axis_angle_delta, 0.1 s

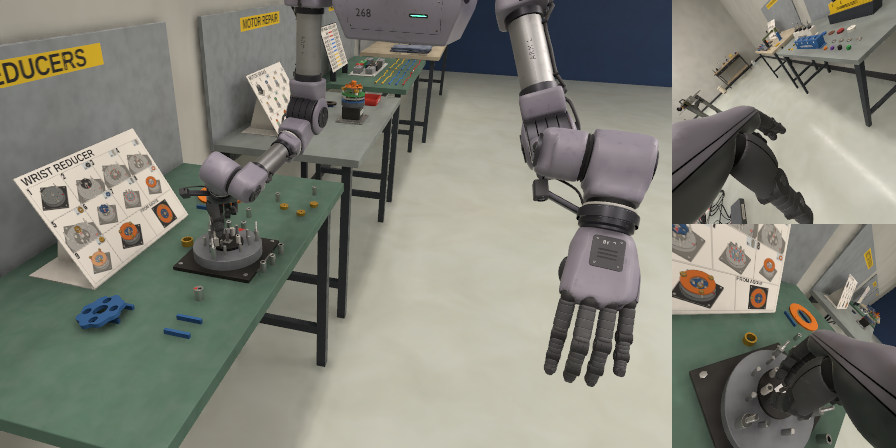R 257 -368 96, 0 0 -100, -77 -64 0, 19, tips 15 30 125, 22 63 126, 5 63 125, -11 40 67, -27 38 60. L 592 425 300, 0 0 -100, -100 0 0, 96, tips 15 12 123, 26 -105 124, 5 -106 125, -16 -106 122, -40 -102 103. Base. Camera 1140 360 692, -81 -36 -46, -42 91 3

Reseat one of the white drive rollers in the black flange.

right position: 0.5 -0.6 -1.6; gripper: 1.9; thumb: 0.0 0.0 0.0; index: 0.0 0.0 0.0; middle: 0.0 0.0 0.1; ring: 0.0 0.0 0.0; little: 0.0 -0.1 0.0
left position: 0.0 0.0 0.0
base: 0.0 0.0 0.0
